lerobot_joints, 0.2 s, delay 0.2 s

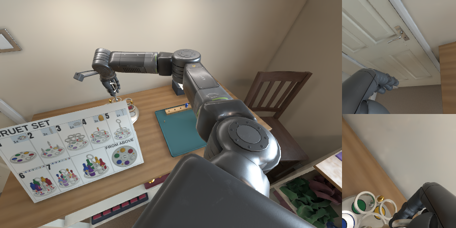R joints 90 46 -90 79 61 -71 52, 610 -330 172, -11 -6 -99, 95 -29 -9, 0, tips 15 37 124, 21 48 125, 4 55 125, -12 47 121, -27 50 110. L joints 97 29 -46 78 56 -108 33, 567 210 458, 0 0 -100, -100 0 0, 96, tips 15 12 123, 21 -106 124, 4 -106 125, -13 -107 122, -28 -104 102. Torso joints 313. Base. Head -54 46. Camera 53 -66 604, 39 -56 -73, -81 -59 2
{"right_j1.pos": 89.5, "right_j2.pos": 46.4, "right_j3.pos": -89.7, "right_j4.pos": 78.6, "right_j5.pos": 60.7, "right_j6.pos": -71.5, "right_j7.pos": 52.1, "right_grip.pos": 0, "right_thumb_x.pos": 15.1, "right_thumb_y.pos": 37.0, "right_thumb_z.pos": 123.7, "right_index_x.pos": 21.0, "right_index_y.pos": 47.9, "right_index_z.pos": 124.8, "right_middle_x.pos": 3.9, "right_middle_y.pos": 54.8, "right_middle_z.pos": 124.9, "right_ring_x.pos": -12.2, "right_ring_y.pos": 47.3, "right_ring_z.pos": 121.1, "right_little_x.pos": -27.2, "right_little_y.pos": 49.6, "right_little_z.pos": 109.6, "left_j1.pos": 96.9, "left_j2.pos": 29.0, "left_j3.pos": -45.5, "left_j4.pos": 78.4, "left_j5.pos": 56.0, "left_j6.pos": -108.4, "left_j7.pos": 32.8, "left_grip.pos": 100, "left_thumb_x.pos": 15.1, "left_thumb_y.pos": 12.0, "left_thumb_z.pos": 123.1, "left_index_x.pos": 21.1, "left_index_y.pos": -105.6, "left_index_z.pos": 124.2, "left_middle_x.pos": 4.0, "left_middle_y.pos": -106.2, "left_middle_z.pos": 125.3, "left_ring_x.pos": -12.5, "left_ring_y.pos": -106.9, "left_ring_z.pos": 121.5, "left_little_x.pos": -28.1, "left_little_y.pos": -104.4, "left_little_z.pos": 102.2, "t1.pos": 313.4, "forward.pos": 0.0, "left.pos": 0.0, "turn_left.pos": 0.0, "pan.pos": -54.0, "tilt.pos": 46.2}

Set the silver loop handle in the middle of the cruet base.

{"right_j1.pos": 89.6, "right_j2.pos": 46.5, "right_j3.pos": -89.4, "right_j4.pos": 78.5, "right_j5.pos": 61.2, "right_j6.pos": -71.0, "right_j7.pos": 50.4, "right_grip.pos": 2, "right_thumb_x.pos": 15.1, "right_thumb_y.pos": 35.7, "right_thumb_z.pos": 123.8, "right_index_x.pos": 21.2, "right_index_y.pos": 49.1, "right_index_z.pos": 124.8, "right_middle_x.pos": 3.6, "right_middle_y.pos": 56.9, "right_middle_z.pos": 125.2, "right_ring_x.pos": -12.2, "right_ring_y.pos": 48.2, "right_ring_z.pos": 121.1, "right_little_x.pos": -27.2, "right_little_y.pos": 51.6, "right_little_z.pos": 109.6, "left_j1.pos": 96.9, "left_j2.pos": 29.0, "left_j3.pos": -45.5, "left_j4.pos": 78.4, "left_j5.pos": 56.0, "left_j6.pos": -108.4, "left_j7.pos": 32.8, "left_grip.pos": 100, "left_thumb_x.pos": 15.1, "left_thumb_y.pos": 12.0, "left_thumb_z.pos": 123.1, "left_index_x.pos": 21.1, "left_index_y.pos": -105.6, "left_index_z.pos": 124.2, "left_middle_x.pos": 4.0, "left_middle_y.pos": -106.2, "left_middle_z.pos": 125.3, "left_ring_x.pos": -12.5, "left_ring_y.pos": -106.9, "left_ring_z.pos": 121.5, "left_little_x.pos": -28.1, "left_little_y.pos": -104.4, "left_little_z.pos": 102.2, "t1.pos": 313.5, "forward.pos": 0.1, "left.pos": 0.1, "turn_left.pos": 0.0, "pan.pos": -54.0, "tilt.pos": 46.2}
